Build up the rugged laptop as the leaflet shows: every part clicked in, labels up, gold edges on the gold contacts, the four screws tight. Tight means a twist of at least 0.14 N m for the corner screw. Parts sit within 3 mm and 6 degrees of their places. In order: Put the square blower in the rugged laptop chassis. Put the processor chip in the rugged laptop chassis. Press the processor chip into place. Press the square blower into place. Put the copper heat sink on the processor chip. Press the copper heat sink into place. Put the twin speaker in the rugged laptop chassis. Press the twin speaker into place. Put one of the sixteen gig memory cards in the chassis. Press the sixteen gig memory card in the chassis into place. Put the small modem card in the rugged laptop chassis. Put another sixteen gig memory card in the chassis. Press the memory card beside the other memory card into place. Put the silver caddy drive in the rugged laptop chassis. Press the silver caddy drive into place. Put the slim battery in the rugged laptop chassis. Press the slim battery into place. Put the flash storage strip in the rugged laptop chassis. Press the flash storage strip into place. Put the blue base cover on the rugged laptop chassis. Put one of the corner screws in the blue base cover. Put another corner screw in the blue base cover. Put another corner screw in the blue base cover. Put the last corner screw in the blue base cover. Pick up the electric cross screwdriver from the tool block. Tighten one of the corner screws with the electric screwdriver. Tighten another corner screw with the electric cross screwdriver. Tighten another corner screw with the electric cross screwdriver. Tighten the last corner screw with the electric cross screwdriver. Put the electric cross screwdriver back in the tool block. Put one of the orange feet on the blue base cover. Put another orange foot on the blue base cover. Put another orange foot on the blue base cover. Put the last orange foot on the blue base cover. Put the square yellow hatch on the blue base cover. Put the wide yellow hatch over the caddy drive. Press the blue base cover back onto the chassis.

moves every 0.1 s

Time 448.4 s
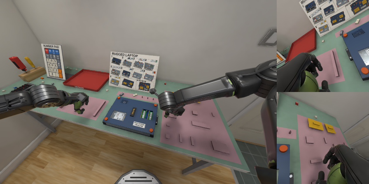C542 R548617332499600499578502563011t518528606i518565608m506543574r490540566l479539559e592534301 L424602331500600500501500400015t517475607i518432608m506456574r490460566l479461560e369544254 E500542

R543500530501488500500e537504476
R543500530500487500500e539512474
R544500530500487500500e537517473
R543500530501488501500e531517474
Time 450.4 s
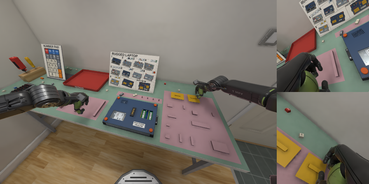C542 R609624378500600499522501598011t518528606i518565608m506543574r490540566l479539559e617550283 L424602331500600500501500400015t517475607i518432608m506456574r490460566l479461560e369544254 E500542

R497511500501499501500
R496520500
R497521500501499500500
R499517500
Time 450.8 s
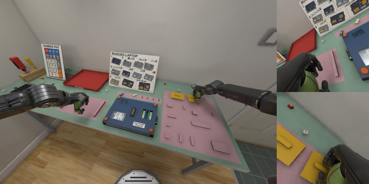C542 R608632378499600500520500598011t518528606i518565608m506543574r490540566l479539559e616553284 L424602331500600500501500400015t517475607i518432608m506456574r490460566l479461560e369544254 E500542

R500509499
hold
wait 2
Rt500505500i500496501
hold
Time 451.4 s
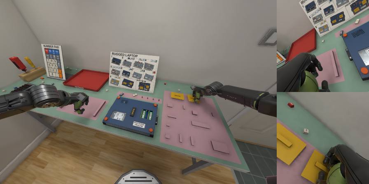C542 R608633378499600500520500598010t518529606i518564607m506543574r490540566l479539559e615554285 L424602331500600500501500400015t517475607i518432608m506456574r490460566l479461560e369544254 E500542

Ri500495500
Rt500502500i501495500
R499500498t500497500i501495500
Ri501496501
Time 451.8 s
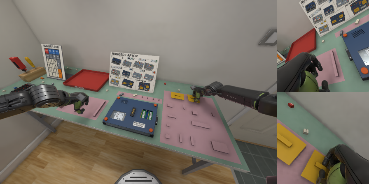C542 R608633378499600500520500598004t518532607i519558608m506543574r490540566l479539559e615554285 L424602331500600500501500400015t517475607i518432608m506456574r490460566l479461560e369544254 E500542

Ri500495501
Ri500496501
Ri500495500
Rt500503499i500499499m500500499
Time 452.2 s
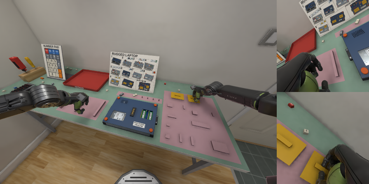C542 R608633378499600500520500598004t518529607i519554608m507543574r490540566l479539559e615554285 L424602331500600500501500400015t517475607i518432608m506456574r490460566l479461560e369544254 E500542

R500500498t500506498i500498498m500500497r500500498l500500498
Rt501507497i501496497r500500497
Ri501495497m500500497l501500497
Rt500504497m500500497r500500497
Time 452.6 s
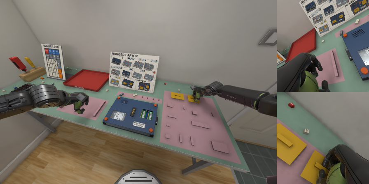C542 R608633378499600500520500598002t518533607i519555608m507543571r490540563l478540557e615554285 L424602331500600500501500400015t517475607i518432608m506456574r490460566l479461560e369544254 E500542

Rm500500497r500500497l501501498
Rm500500497l501501498
Rm500500497r500500497l500500498
R500497499m500500497l500500498
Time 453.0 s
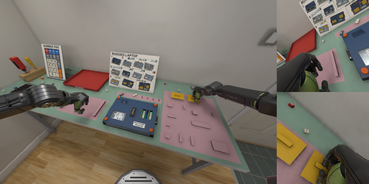C542 R608633378499600500520500598002t518533607i519556608m507543567r490540560l479540554e615554285 L424602331500600500501500400015t517475607i518432608m506456574r490460566l479461560e369544254 E500542

R500493499
R499483498m500500497r500501498l500501498
R495471497
R484469492
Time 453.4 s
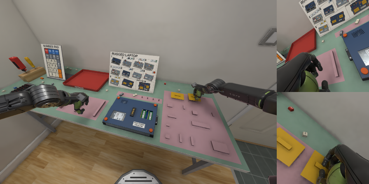C542 R607627377499600500521500598002t518533607i518556608m507544564r490541558l478541552e617551283 L424602331500600500501500400015t517475607i518432608m506456574r490460566l479461560e368544254 E500542

R468478485m500501499r500501499l500501499
R456489480500501500500
R451496478
R450499478r499501499
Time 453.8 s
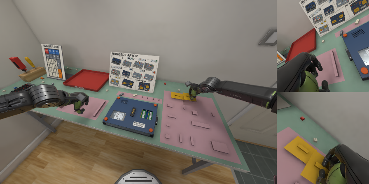C542 R590621370499600501521500598002t518533607i518556608m507544563r490542557l478542551e619547280 L424602331500600500501500400015t517475607i518432608m506456574r490460566l479461560e369544254 E500542

R450499479500500499500
R451499478e491494511
R451499478499501500500
R451499478
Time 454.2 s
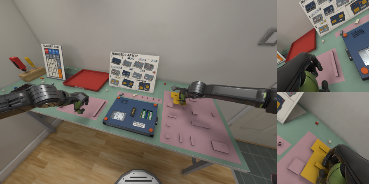C542 R569621360500600501522499598002t518533607i518556608m507544563r490542556l478542551e615546284 L424602331500600500501500400015t517475607i518432608m506456574r490460566l479461560e369544254 E500542

R450500478
R451500478500500500500
R451499478
R451499478
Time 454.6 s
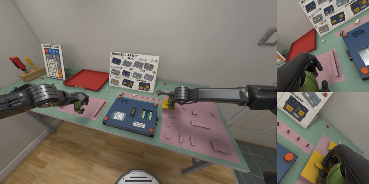C542 R547621351500600501522500597002t518533606i518556608m507544563r490542556l478542551e607546293 L424602331500600500501500400015t517475607i518432608m506456574r490460566l479461560e369544254 E500542

R451499478500501500500
R451500478
R451499478e458499525
R453501478499500499500
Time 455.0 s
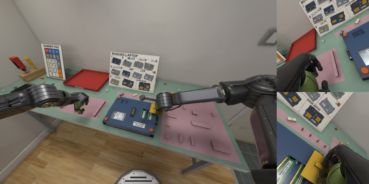C542 R526621341500600500523500597002t518533606i518556608m507544563r490542556l478542551e592546304 L424602331500600500501500400015t517475607i518432608m506456574r490460566l479461560e369544254 E500542

R455504480
R467505485
R485502492
hold
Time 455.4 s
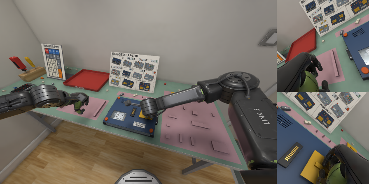C542 R512623335501600500524500597002t518533606i518556608m507544563r490542556l478542551e579548309 L425603331500600500501500400015t517475607i518432608m506456574r490460566l479461560e369544254 E500542

hold
hold
R502501501501499502500
R502504502501498503500
